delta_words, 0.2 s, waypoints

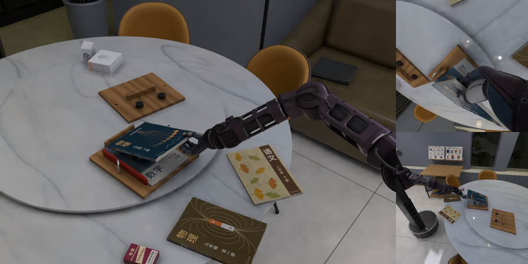R -31 873 1049, -81 -1 59, -3 100 -3, 4, tips 13 39 103, 18 55 104, 4 56 105, -10 56 101, -23 54 92. Base. Camera 1020, 1 63 77, 100 -2 0

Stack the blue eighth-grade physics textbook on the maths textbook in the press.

R left 1 down 4 away 1 tipaway 0 close 4t507533476i499488497m500488496r500496499l500500500 B500500500
